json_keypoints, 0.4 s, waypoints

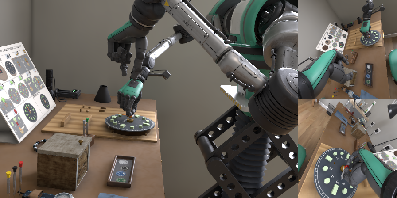R 391 -112 836, 9 6 -99, 34 94 8, 2, tips 18 34 106, 18 57 107, 7 45 63, -10 43 56, -22 42 51. L 400 230 1063, 0 0 -100, -57 82 0, 17, tips 15 -24 124, 15 -69 126, 7 -43 74, -10 -40 66, -21 -39 60. Base. Camera 386 1011 1206, -5 -97 -26, -99 3 10
{"right": {"points": [381.1, -119.1, 955.8, 387.6, -122.2, 835.5, 395.0, -101.8, 837.4], "thumb": [18.0, 34.1, 105.8], "index": [18.5, 57.1, 107.5], "middle": [6.8, 44.7, 62.7], "ring": [-9.9, 43.1, 56.2], "little": [-21.7, 41.9, 51.3]}, "left": {"points": [400.6, 230.8, 1182.6, 389.5, 245.7, 1062.6, 410.7, 215.0, 1062.6], "thumb": [15.2, -23.9, 124.1], "index": [15.4, -69.5, 125.8], "middle": [6.6, -43.0, 73.8], "ring": [-9.9, -40.1, 66.2], "little": [-21.2, -38.8, 59.8]}, "base": [0.0, 0.0, 0.000]}

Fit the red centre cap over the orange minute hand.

{"right": {"points": [381.4, -119.0, 949.1, 387.9, -121.5, 828.9, 394.6, -102.7, 830.5], "thumb": [19.1, 44.0, 101.0], "index": [20.5, 47.1, 101.6], "middle": [6.8, 44.7, 62.6], "ring": [-10.0, 43.4, 56.2], "little": [-21.3, 41.3, 51.8]}, "left": {"points": [401.5, 230.9, 1182.5, 390.2, 246.0, 1062.5, 411.6, 215.1, 1062.5], "index": [15.3, -69.2, 125.7], "middle": [6.6, -43.1, 74.0], "ring": [-9.9, -40.2, 65.6], "little": [-21.0, -38.7, 59.8]}}
